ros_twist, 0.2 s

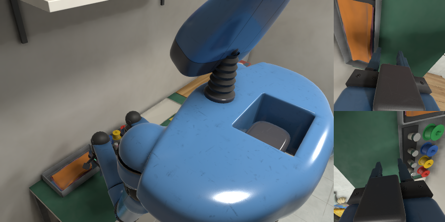R 532 -162 105, 18 0 -98, 98 1 18, 46. L 531 39 106, 18 0 -98, -98 0 -18, 46. Base. Camera -191 540 1113, 46 -65 -60, -79 -62 7

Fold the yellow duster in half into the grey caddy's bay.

right_twist: {linear: {x: -0.071, y: -0.197, z: -0.003}, angular: {x: 0.01, y: 0.05, z: -0.04}}
right_gripper: {position: 0.046}
left_twist: {linear: {x: -0.072, y: -0.197, z: -0.005}, angular: {x: 0.01, y: 0.05, z: 0.00}}
left_gripper: {position: 0.046}
cmd_vel: {linear: {x: 0.000, y: 0.000}, angular: {z: 0.00}}
